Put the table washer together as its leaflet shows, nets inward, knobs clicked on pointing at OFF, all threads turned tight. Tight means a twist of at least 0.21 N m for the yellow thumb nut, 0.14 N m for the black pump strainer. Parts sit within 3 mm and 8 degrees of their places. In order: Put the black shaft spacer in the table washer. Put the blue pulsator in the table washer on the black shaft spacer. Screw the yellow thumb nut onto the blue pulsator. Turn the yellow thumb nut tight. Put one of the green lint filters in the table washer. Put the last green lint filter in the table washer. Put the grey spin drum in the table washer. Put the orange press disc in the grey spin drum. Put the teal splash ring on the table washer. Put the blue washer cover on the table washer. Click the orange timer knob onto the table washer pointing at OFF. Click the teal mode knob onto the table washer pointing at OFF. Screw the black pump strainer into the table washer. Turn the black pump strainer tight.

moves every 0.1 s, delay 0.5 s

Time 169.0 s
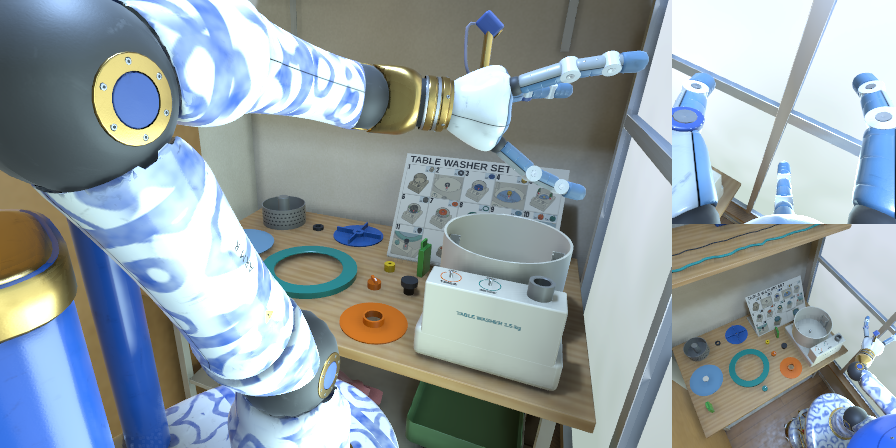C524 R568523372599508491489524404142t500418647i571541647m429541647e467509307

hold
R500498500
R500492500e500492500
R500484500e500483500
R500477500e500478500
R500472500e500478500
R500475500e500478500
R500478500e500478500
R500479500e500479500
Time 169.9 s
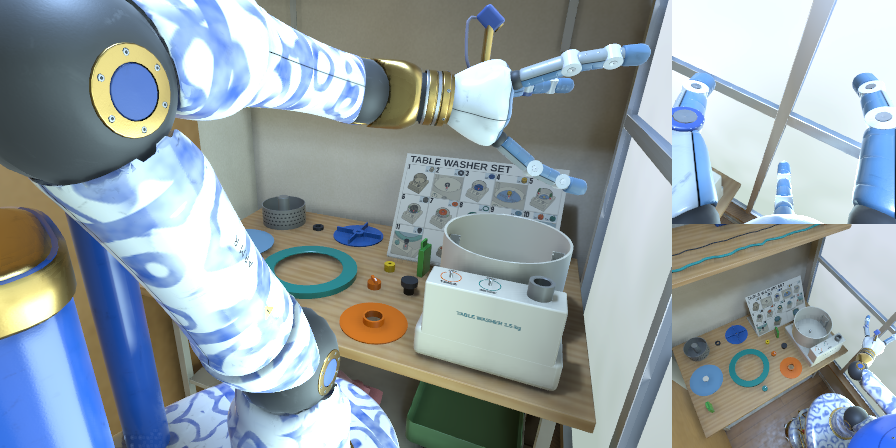C524 R568521372599508491489524404142t500418647i571541647m429541647e467509307

R500478500e500479500
R500478500e500479500
R500481500e500479500
R500487500e500479501
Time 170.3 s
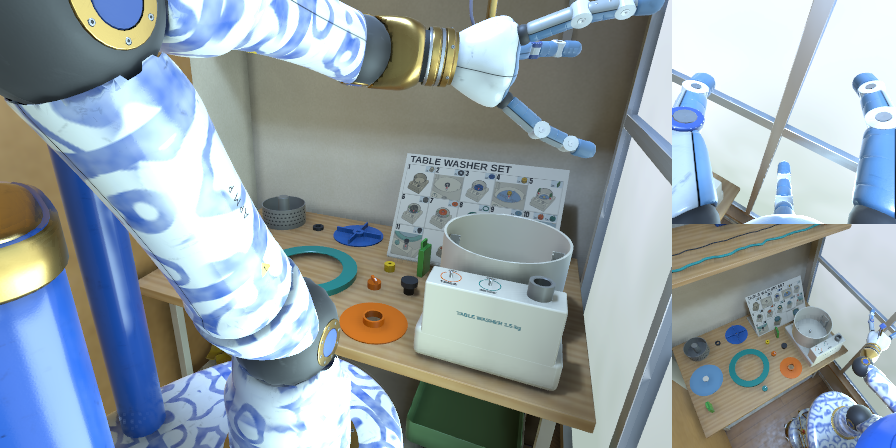C524 R568510372599508491489524403142t500418647i571541647m429541647e467499306

hold
hold
hold
hold
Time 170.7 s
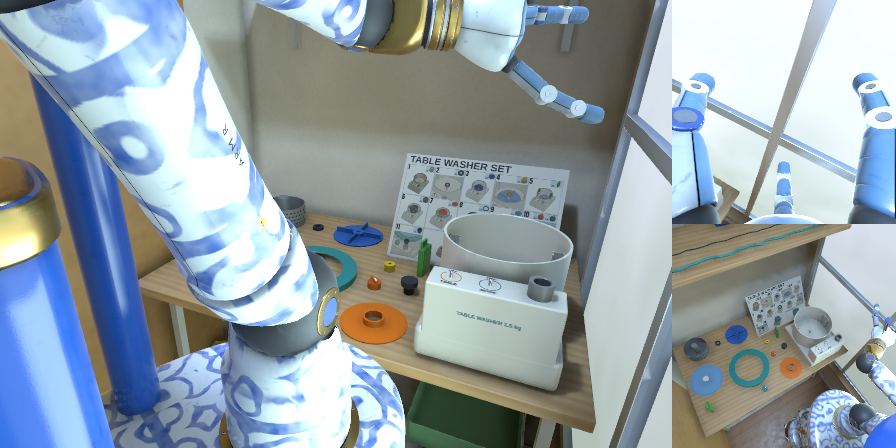C524 R568501372599508491489524404142t500418647i571541647m429541647e467490306

hold
R501499501
R503497507500498499500
R508493522500493497500
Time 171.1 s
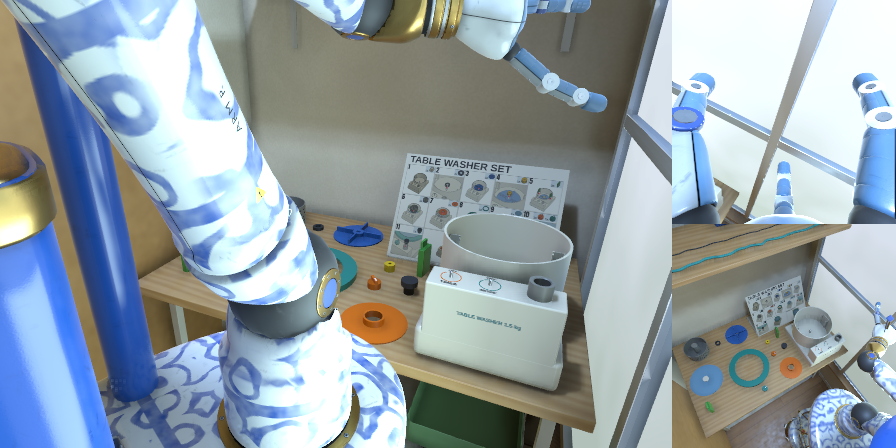C524 R568499372599508491489524403142t500418647i571541647m429541647e467485307

R513488544499486495500
R517487567498479494500e513485528
R517491587497472495500e516483537
R513502603494466497500e522483544
R508521612489462501500e527485549
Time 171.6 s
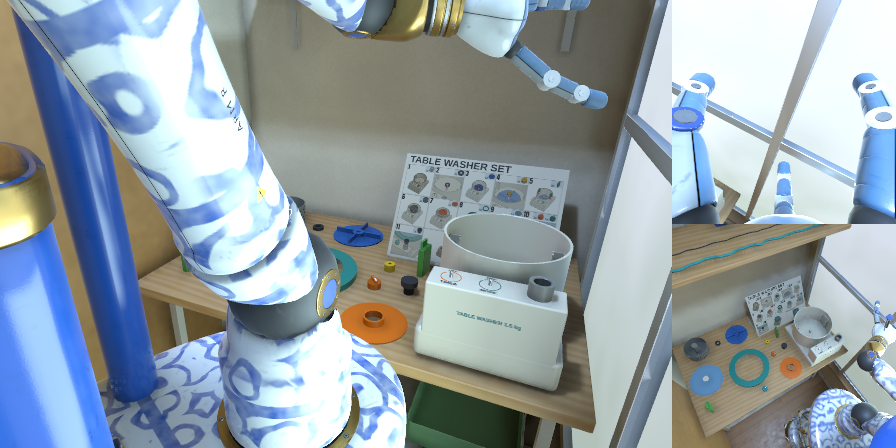C524 R569498374600507493492524403142t500418647i571541647m429541647e467485307

R501544611484461507500e530489554
R494568600478462513500e532494557
R490588580473467517500
R489600553469473520500
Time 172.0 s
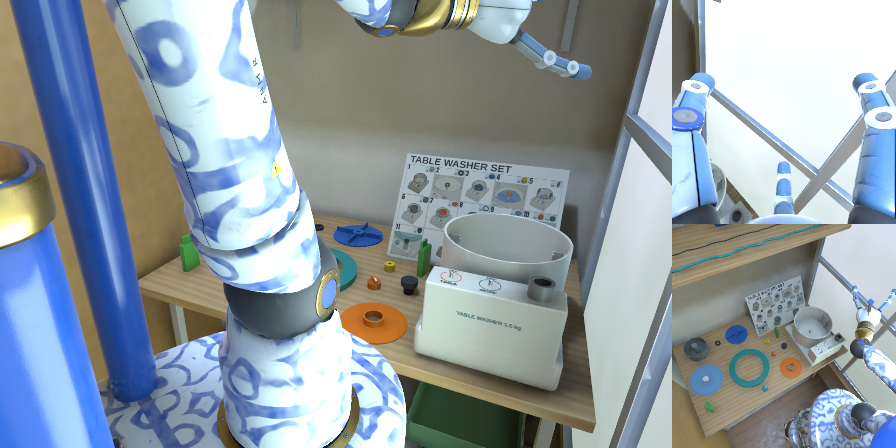C524 R576494406597500525524521405142t500418647i571541647m429541647e473479319

R489602528466480520500
R492594506466486519500e527511545
R495579492470491515500e524512537
R501561483475496511500e521511528
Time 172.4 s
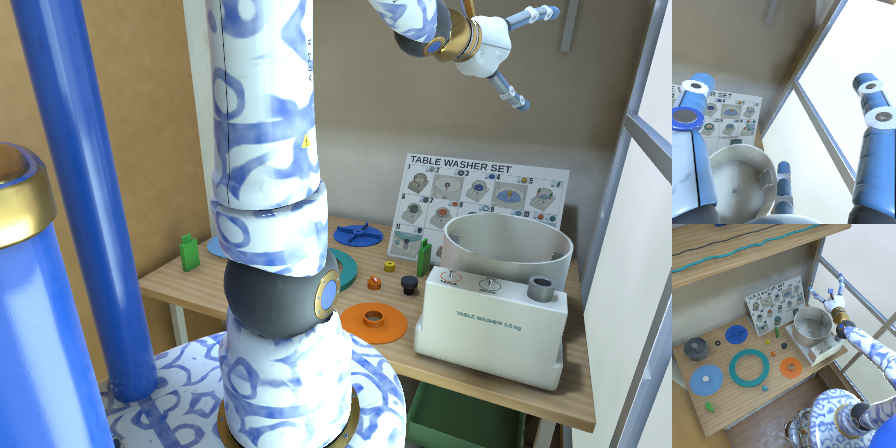C524 R575517450570524567568506427142t500418647i571541647m429541647e486474342

R501540485482498507500e513509519
R501520490490500504500
hold
hold
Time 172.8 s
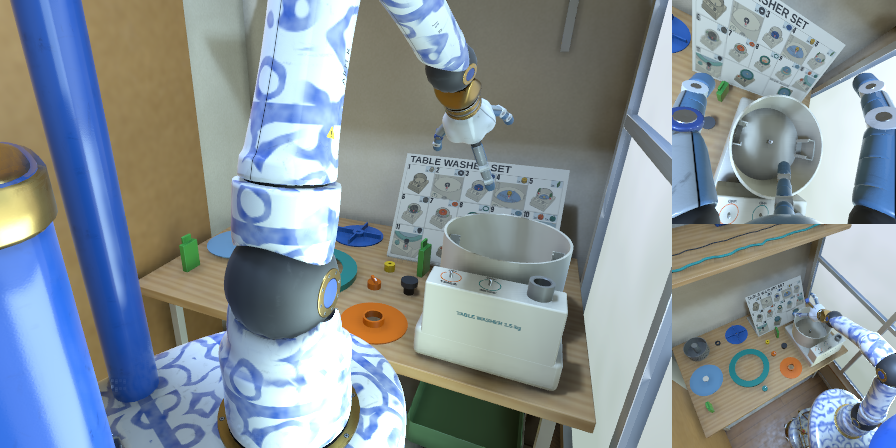C524 R570559459541570558584496445142t500418647i571541647m429541647e498477364

hold
hold
R500500500 B503503503
B509511511
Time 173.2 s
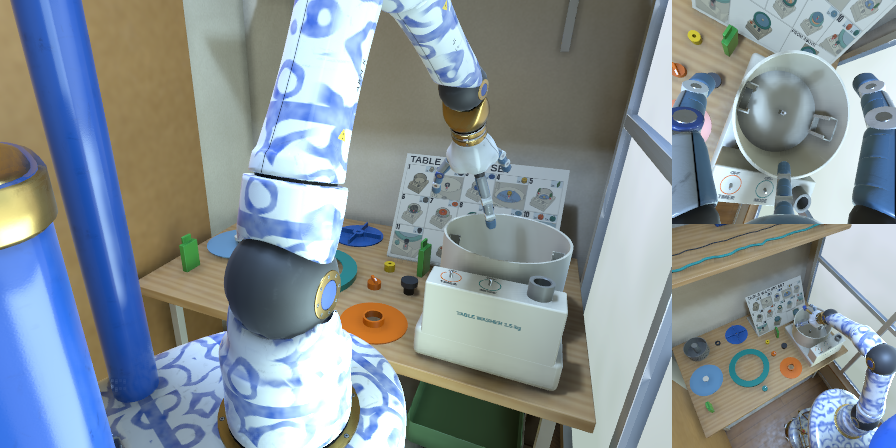C524 R571574453533585542585493449142t500418647i571541647m429541647e504480372

B517520520
R499501503 B524529528
B530537536
B534544542
B538548546
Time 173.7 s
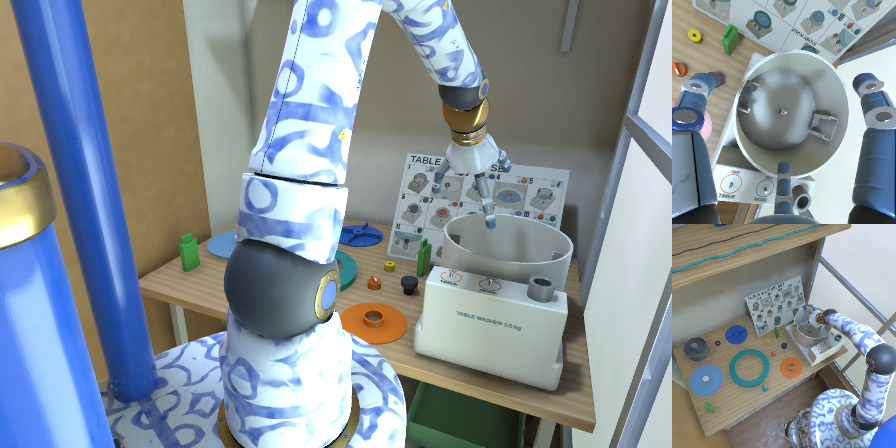C524 R570574454532585542586493449142t500418647i571541647m429541647e504480373

B541552549
B542553551
B541553551
B539550548
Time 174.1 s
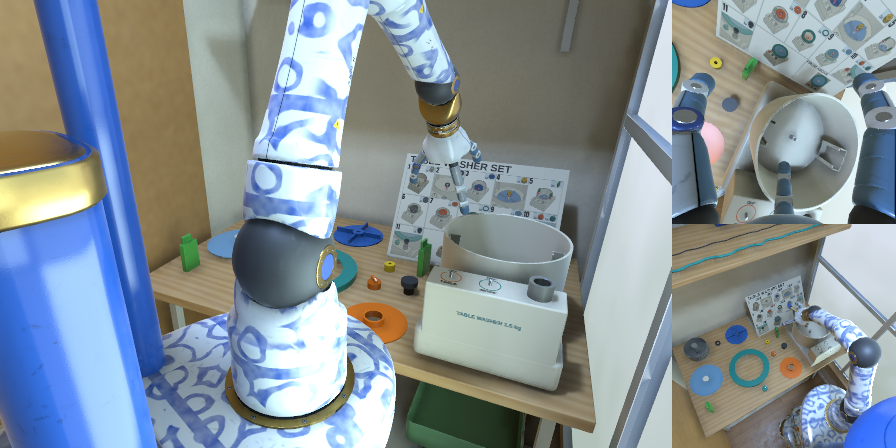C524 R560574476529585545589493456142t500418647i571541647m429541647e500480390

B536546544
B532540539
B526533532
B520524524
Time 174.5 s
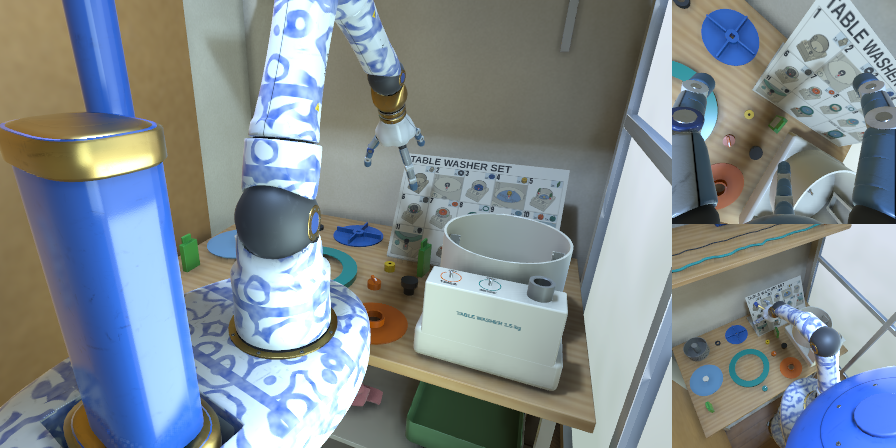C524 R537574514522585548595493469142t500418647i571541647m429541647e490480420

B513515515
B506507507
hold
hold
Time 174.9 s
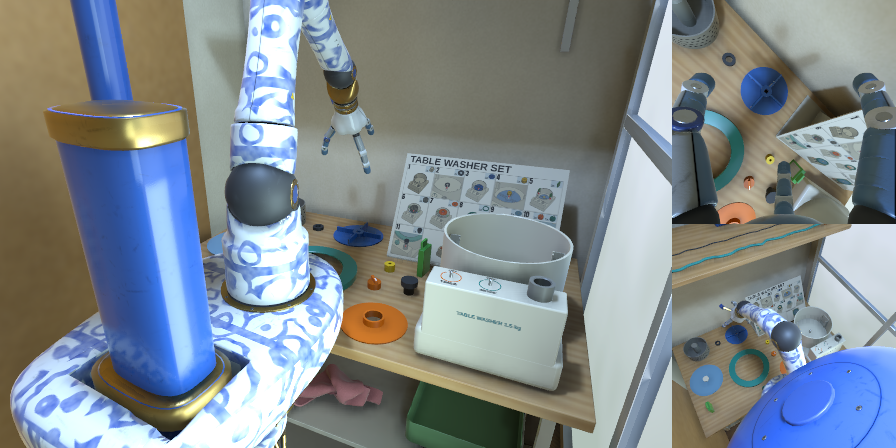C524 R511574546516585551598493482142t500418647i571541647m429541647e477480447

hold
hold
hold
hold
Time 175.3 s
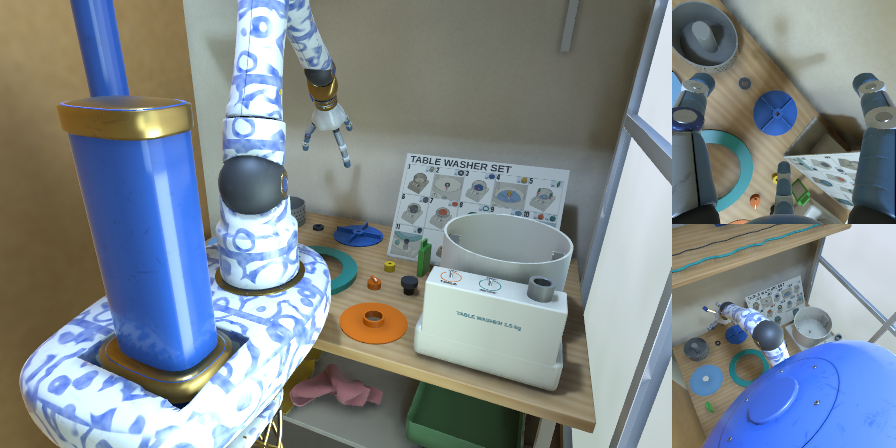C524 R500574557513585551599493486142t500418647i571541647m429541647e471480456

R498507501500498499500t500506500i495497500m505497500
R496516503499496498500t500511500i490495500m509495500
R492531507498493497500t500512500i490494500m510494500
R489543510498491496500t500509500i491495500m509495500
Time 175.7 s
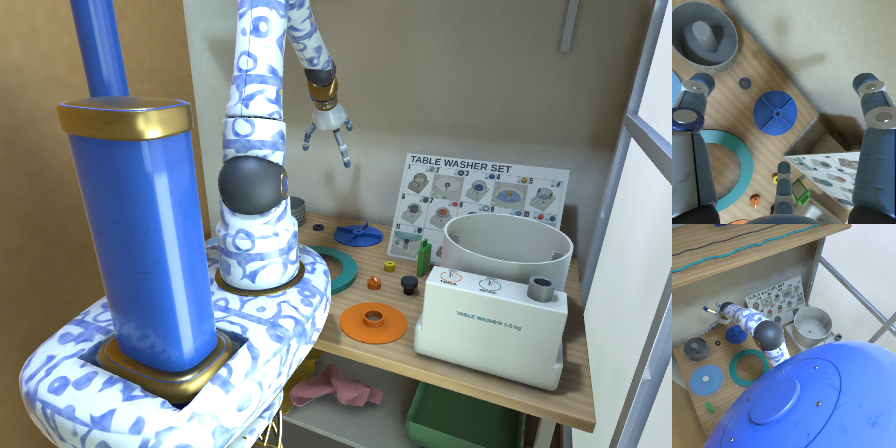C524 R500574556513585551599493486142t500418647i571541647m429541647e471480456

R487553512497488496500t500507500i491494500m509495500
R485557512495487495500t500505500i491494500m509495500
R485559513494486495500t500505500i491495500m509495500
R484559513493486496500t500506500i491495500m509495500
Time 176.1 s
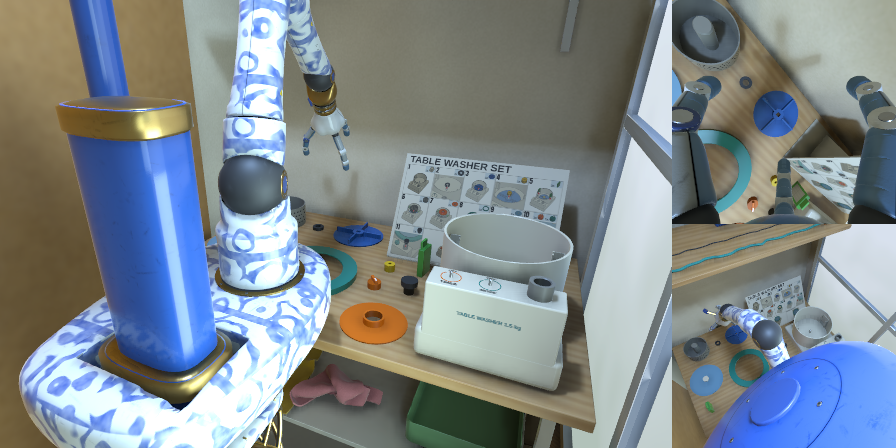C524 R499579557513585551599491491131t500426647i564537647m436537647e471481458

R486555512493487497500t500507500i490495500m509494500
R487549511493488497500t500508500i490495500m509494500
R490536508494491498500t500508500i490494500m510494500
R494522505496495499500t500508500i490494500m510494500
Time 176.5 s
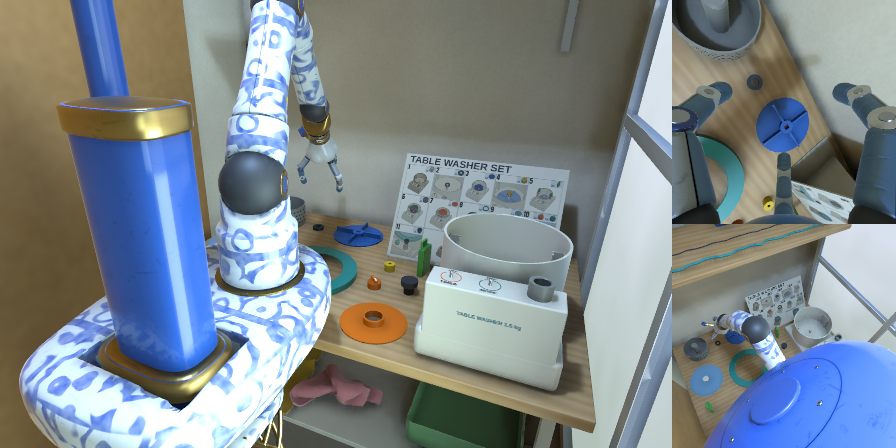C524 R493602562510587548598484509109t500435647i553530647m447531647e474489471

R498509502499498500500t500508500i490494500m511494500
R499503500t500508500i491494500m510495500
Rt500511500i495497500m505497500
Rt500512500i496498500m504498500
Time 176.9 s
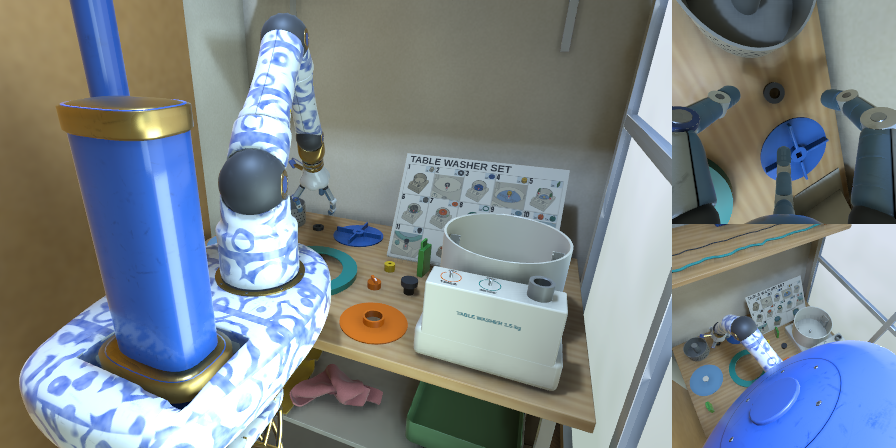C524 R487624567506592539594482529087t500444647i542525647m457524647e475504487

Rt500512500
Rt500507498i489494496m512493496
Rt500501500i499500500m501500500
R500499500499499500500t500501500
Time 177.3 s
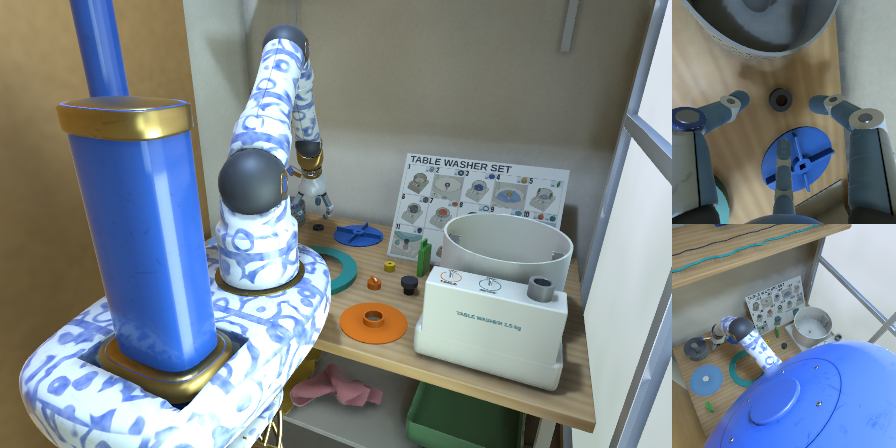C524 R486628568505593537593482532063t500453647i531518647m469518647e475508491

Rm495503501
R500500500500500500500t500502500
R500500500i501500500
hold
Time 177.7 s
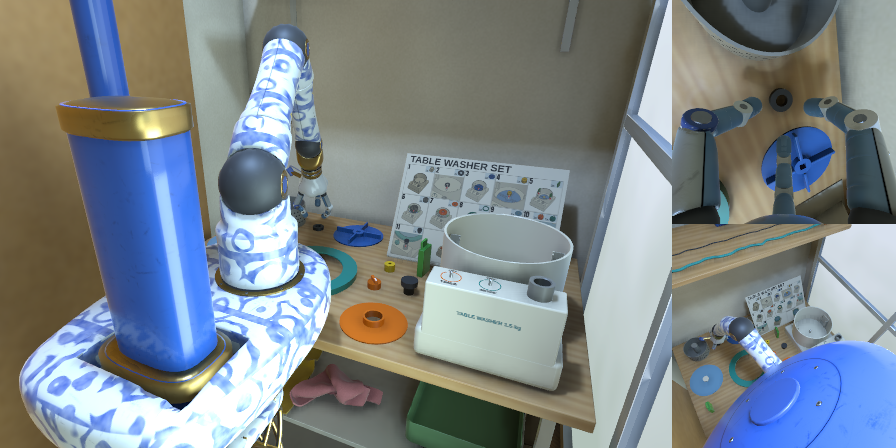C524 R486628568505593538593482532045t500466646i525515646m475514646e475508491

R501501501498500500500
R501503503495500501500
R502508507488500502500
R503512510482500502500
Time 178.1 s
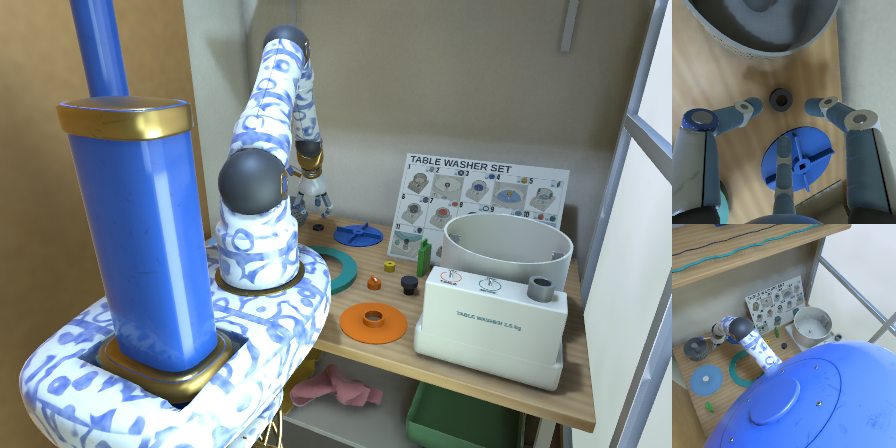C524 R486628568505593537593482532049t500467647i528517647m472517646e475508491

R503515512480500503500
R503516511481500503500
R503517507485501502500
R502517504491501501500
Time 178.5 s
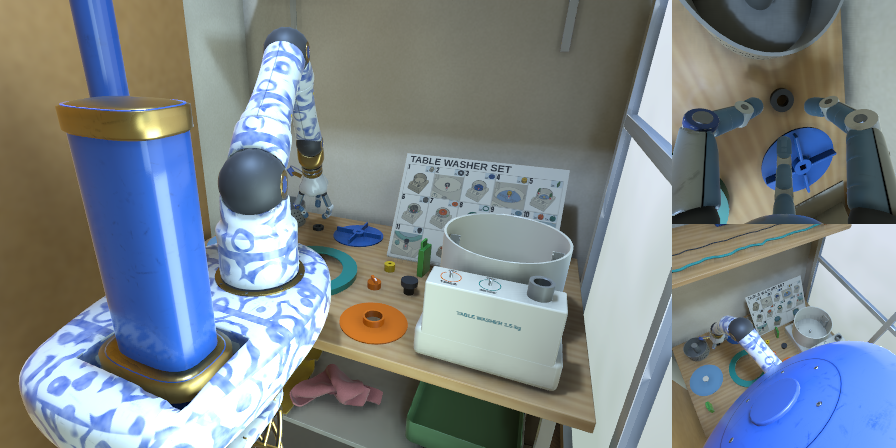C524 R486629568504595532593485533050t500467647i528516647m471517646e475510492

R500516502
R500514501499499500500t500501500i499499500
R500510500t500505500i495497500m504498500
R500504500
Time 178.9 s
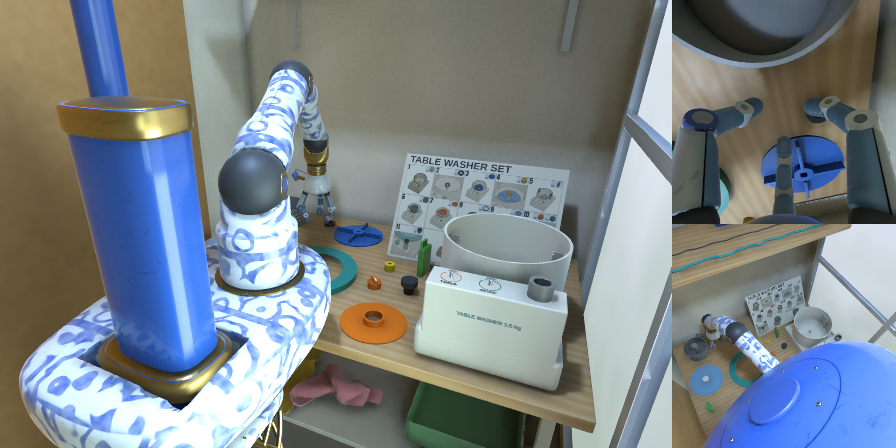C524 R488636572500600505593498535050t500467647i528516647m471517646e476526500

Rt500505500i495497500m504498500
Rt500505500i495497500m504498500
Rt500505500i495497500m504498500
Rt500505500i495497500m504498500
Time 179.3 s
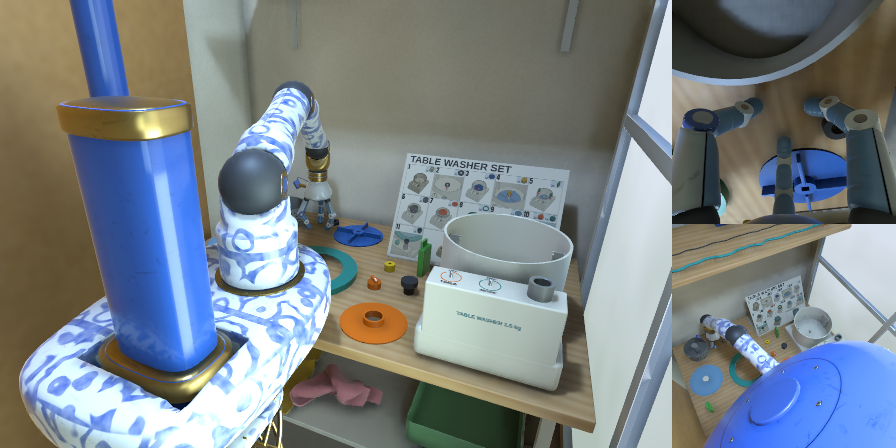C524 R488642572500600499593501536049t500467647i528516647m471517646e476537504

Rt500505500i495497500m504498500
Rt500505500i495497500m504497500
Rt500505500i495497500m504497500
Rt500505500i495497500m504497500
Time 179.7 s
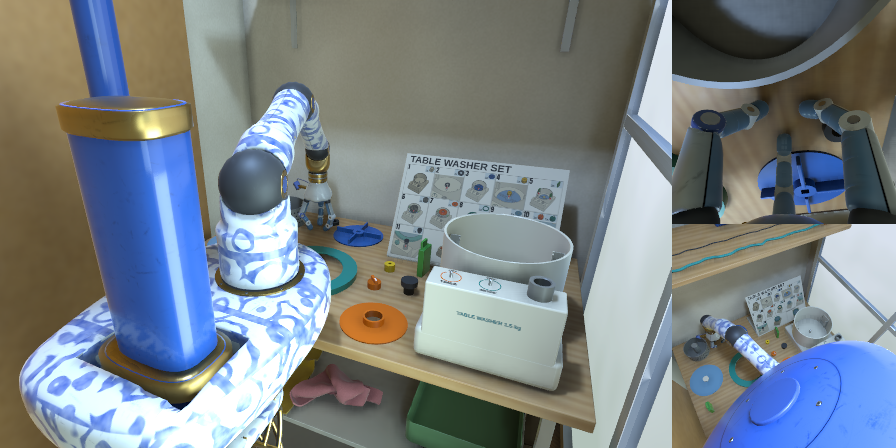C524 R488643572500600499593501536037t500474647i523513647m476514646e476537504

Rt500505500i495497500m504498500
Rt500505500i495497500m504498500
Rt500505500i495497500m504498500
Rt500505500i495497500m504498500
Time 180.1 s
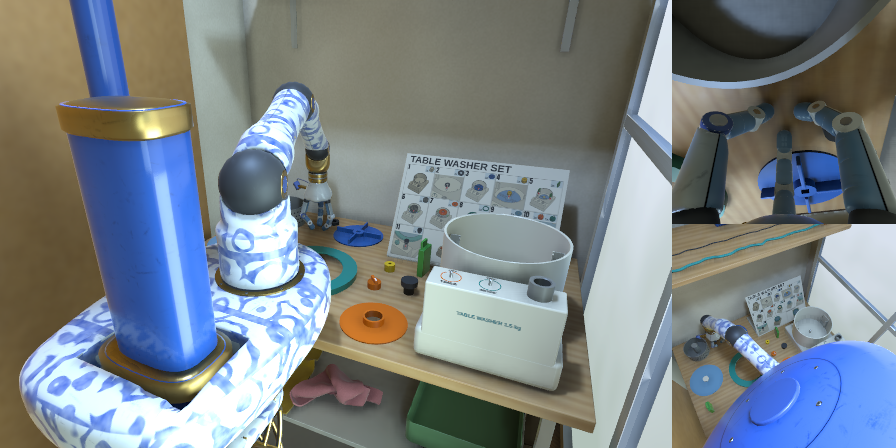C524 R488643572500600499593501536025t500480647i517510647m481511646e476537504

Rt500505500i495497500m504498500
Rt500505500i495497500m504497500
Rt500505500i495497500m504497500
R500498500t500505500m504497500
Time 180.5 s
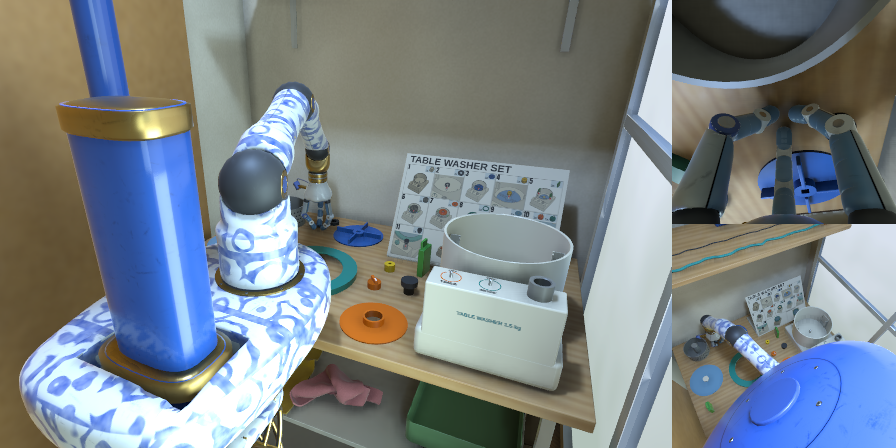C524 R488643572500600499593501536014t500486647i512507647m485509646e476537504

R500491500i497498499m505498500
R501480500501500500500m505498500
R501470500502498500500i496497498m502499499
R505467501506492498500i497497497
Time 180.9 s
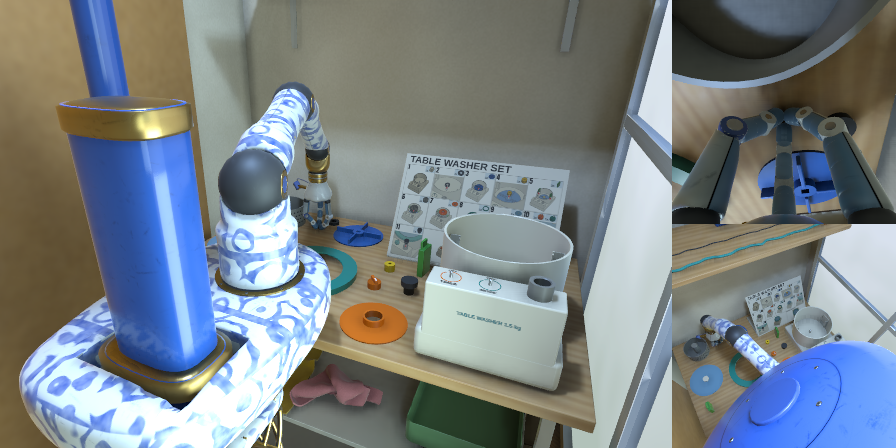C524 R488642572500600499593500536003t500492647i507504647m489506647e476537504

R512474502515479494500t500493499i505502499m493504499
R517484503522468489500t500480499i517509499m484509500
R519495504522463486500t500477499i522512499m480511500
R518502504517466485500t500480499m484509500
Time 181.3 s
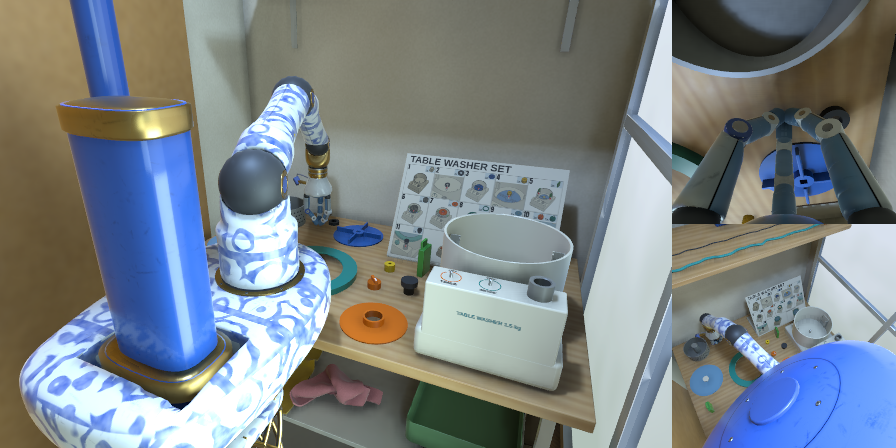C524 R488637573500600500593500536000t500493648i507504648m492505648e476534503

R514504504511475488500
R508502502506485492500
R504501501502494496500
hold
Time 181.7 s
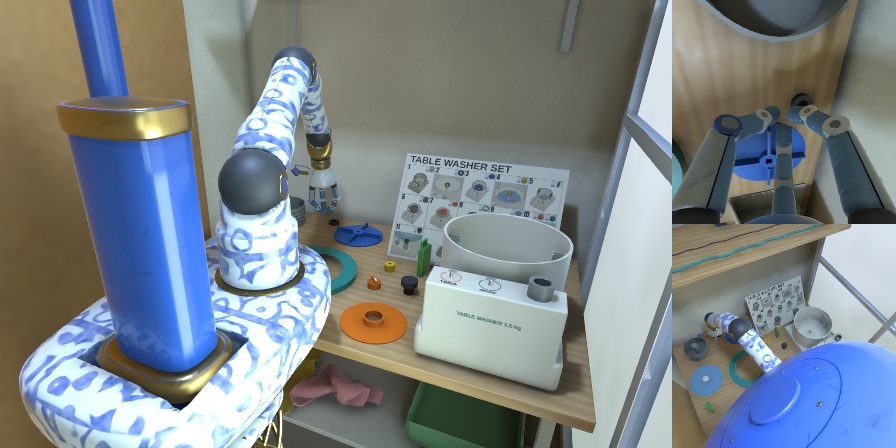C524 R494628574506597524575480563019t500482647i514508647m484509647e478518497

hold
hold
R500502502497500501500
R501504505493500501500
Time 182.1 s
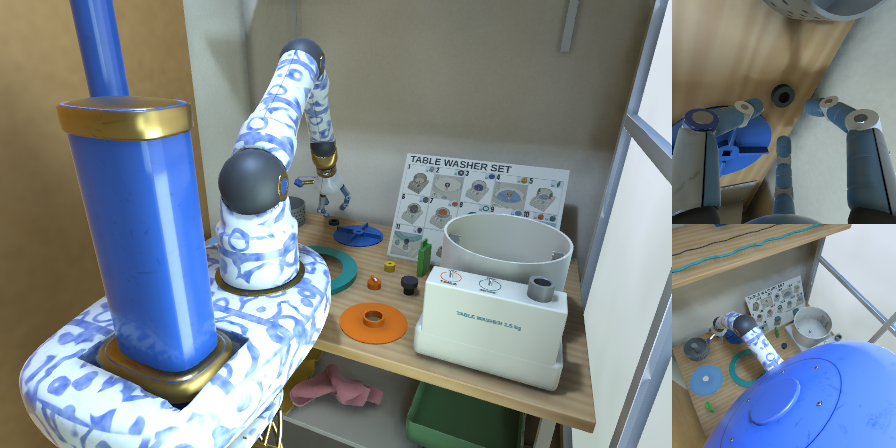C524 R499629576510591540547461579049t500467646i528516647m472516647e483515493

R503509509487500503500
R503511513482500504500
R504513515480501504500
R503514513482501504500
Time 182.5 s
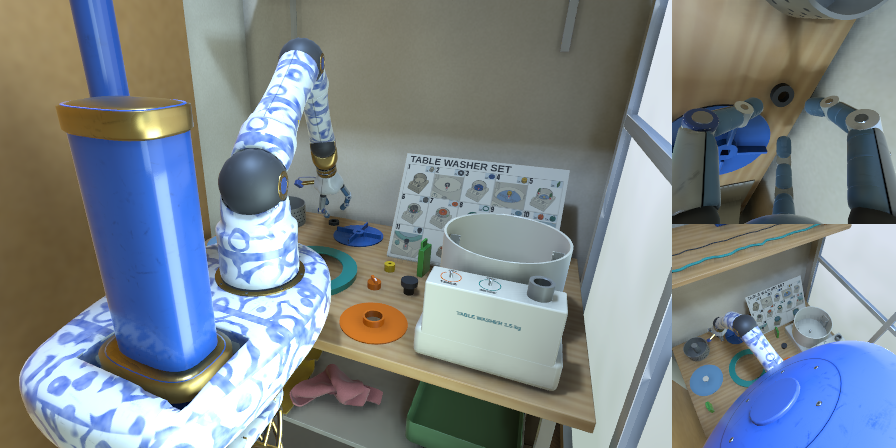C524 R499629576510591539547461579050t500467646i529517647m471516647e482515494

R503515508488500503500
R503516505494500502500
R501515502498500500500
R500513501t500502500i497499500m503499500
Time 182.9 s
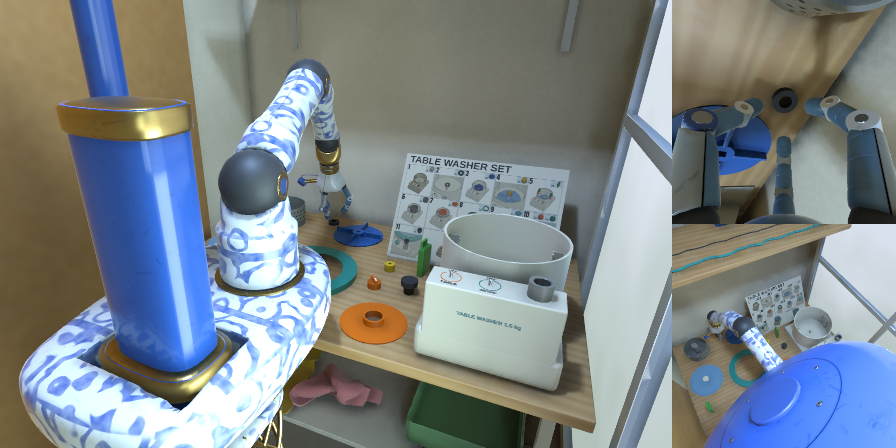C524 R500633580506598519548480585050t500467646i529517647m471516647e485525498

R500508501500500500500t500505500i496497500m505497500
Ri496497500
Rt500504500i496497500m505497500
Rt500505500i495498500m505497500
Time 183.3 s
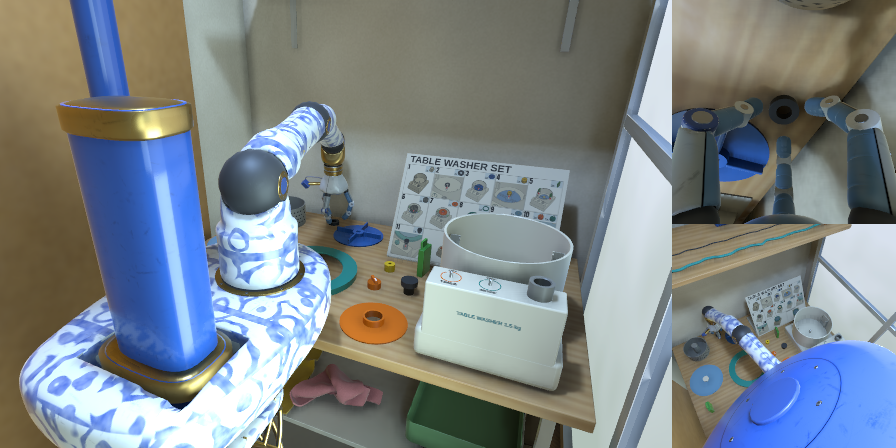C524 R501640583502600504549496587050t500467646i529517647m471516647e485548505

Ri495498500m505497500
Rt500504500i495498500m505497500
Rt500504500i496497500m505497500
Rt500505500i500499500m501500500
